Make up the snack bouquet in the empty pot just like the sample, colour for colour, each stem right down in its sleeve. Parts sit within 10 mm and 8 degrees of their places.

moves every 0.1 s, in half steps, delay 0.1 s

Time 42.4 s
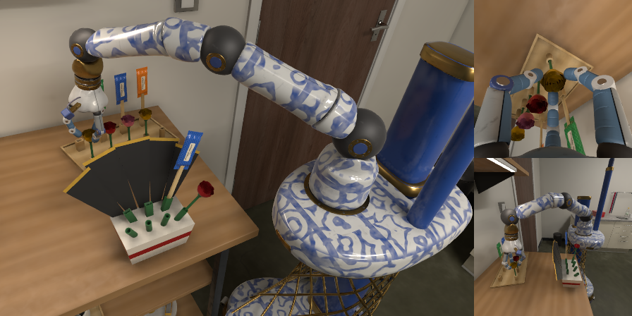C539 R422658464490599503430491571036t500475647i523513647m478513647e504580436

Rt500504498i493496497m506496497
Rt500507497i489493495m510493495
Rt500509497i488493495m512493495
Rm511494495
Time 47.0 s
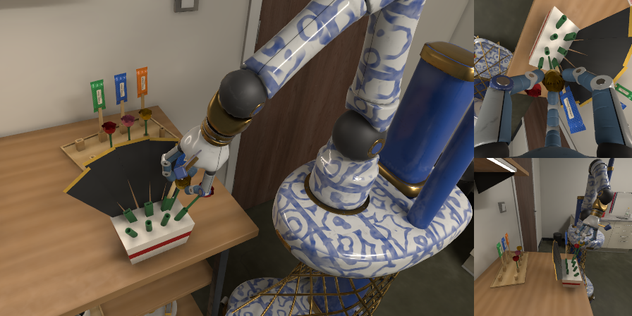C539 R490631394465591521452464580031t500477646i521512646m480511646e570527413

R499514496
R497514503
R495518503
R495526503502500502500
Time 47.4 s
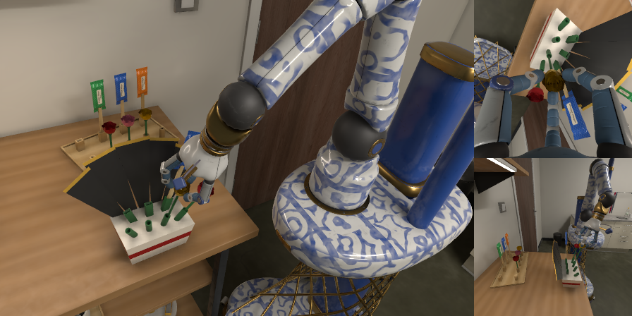C539 R490634393465591521452463579031t500477646i521512646m480511646e568528412

R495532503
R495532503503500503500
R497528503503500505500
R500516502
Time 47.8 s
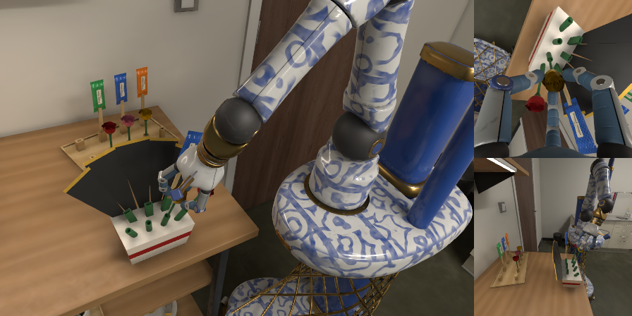C539 R488641394464590523452461579031t500477646i521512646m480511646e564529409

hold
Rt500505499i493496497m506496497
Ri492496497m507495497
Rt500503499i495497498m504497498
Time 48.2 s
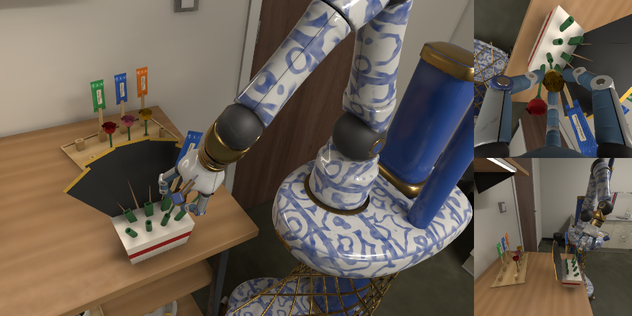C539 R488642394462590523453460579031t500477646i521512646m480511646e563529408

Rt500501500i499499500m502499500
Rt500499499i501500500m500501500
Rt500499500i501501500m499501500
Rt500498500i502501500m499501500
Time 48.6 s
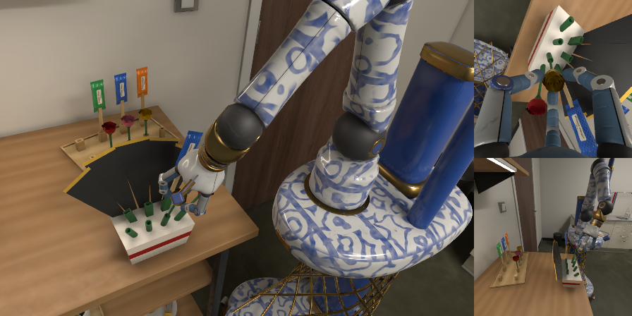C539 R489642394463590523453460579033t500476646i522512646m479512646e563529408

Rt500497500i502501500m498501500
Rt500494500i505503500m494503500
Rt500494500m494504500
hold
Rt500497500
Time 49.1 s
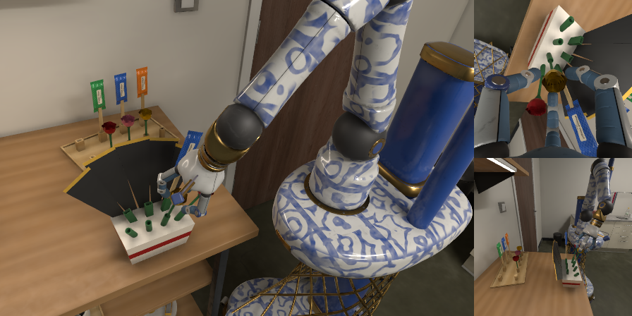C539 R488642394463590523453460579043t500470646i527515646m475514646e562529408

R500496500i501501500
R505482497m499500500
R507464496
R500444502
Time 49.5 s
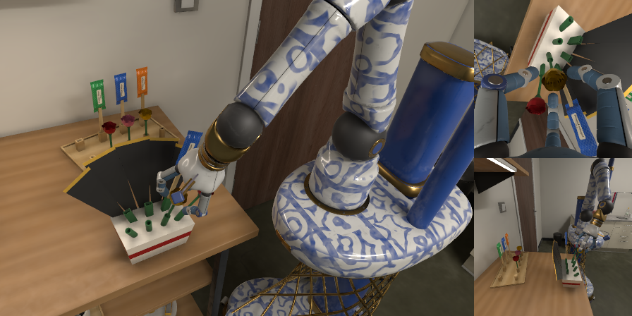C539 R489641394463590523453460579049t500468646i528516646m472516646e564529409

R488428513502498500500
R475418528504498499500
R466416544504498499500t500501500i498499500m502499500
R460430562503498497500t500503500i496498500m503498500
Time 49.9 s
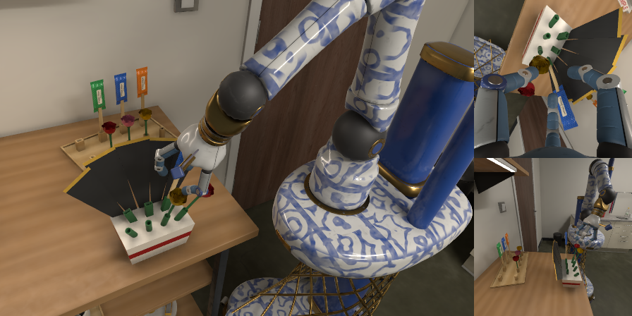C539 R487626397462589524452459578049t500467646i528516646m472516646e571527414

R456448579503498497500
R456468589504496499500t500500501i498499500m502499500
R457484597504496499500t500504499i494497498m506497498
R462494602503496497500t500499500i499500500m501500500
